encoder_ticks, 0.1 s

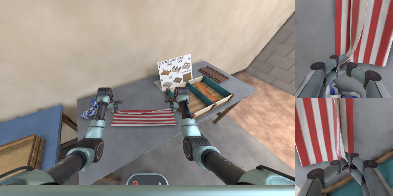R joints 30 -3 73 -1 -95 1, 603 -205 69, 14 3 -99, 99 0 14, 0, tips 0 -3 145, 12 4 148, -12 0 146. L joints 28 3 76 3 -95 -1, 598 262 70, 15 0 -99, -99 0 -15, 0, tips 0 2 143, 12 -1 146, -12 -1 146. Torso joints 754. Base. Head 0 48. Camera 131 0 735, 67 0 -74, 0 -100 0
2385,2010,2881,2031,972,2062,0,0,-3,145,12,4,148,-12,0,146,2369,2084,2908,2081,967,2040,0,0,2,143,12,-1,146,-12,-1,146,754,0,0,2048,2048,2594

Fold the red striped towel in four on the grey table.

2415,2005,2793,2011,1017,2064,0,0,26,125,12,-23,132,-12,-22,133,2404,2081,2812,2077,1009,2037,0,0,-23,127,12,21,133,-12,21,133,754,0,0,2048,2048,2594
